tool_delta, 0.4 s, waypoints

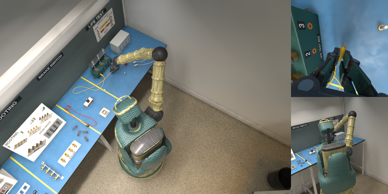R -347 1765 1127, -32 94 14, 60 31 -74, 11. Base. Camera 1847, -1 90 43, 100 1 0

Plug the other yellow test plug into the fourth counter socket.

R570466502537498457489 B500500500
